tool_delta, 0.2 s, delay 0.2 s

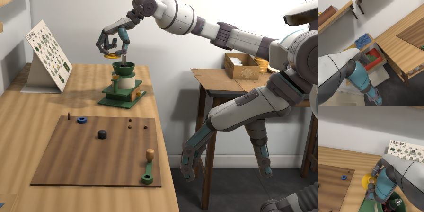R -174 437 1642, -4 94 -35, -99 2 14, 13, tips 24 34 134, 26 79 136, 9 55 80. L 145 376 652, 0 100 0, 100 0 4, 119, tips 21 13 152, 30 -130 154, 6 -130 154. Base. Camera 665, 2 37 93, 100 -5 0

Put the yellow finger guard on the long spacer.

R422477452503500498487t500510495i502490496m500500500 L500500500500500500500 B500500500
